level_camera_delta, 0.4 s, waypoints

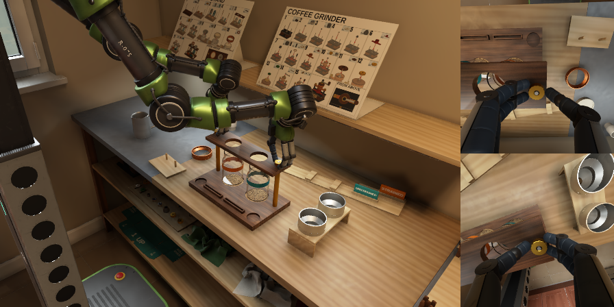R 156 602 947, 0 100 0, 48 0 -88, 21, tips 0 -19 145, 12 18 147, -12 20 146. L -44 601 1156, 0 100 0, -59 0 80, 24, tips 0 21 145, 12 -20 146, -12 -20 146. Base. Camera 1623, 0 52 85, 100 0 0

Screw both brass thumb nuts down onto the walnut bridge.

R499499500500493500499t500501500i500500500m500499499 L499499500500491501501t500501500i500500500m500500500 B500500500
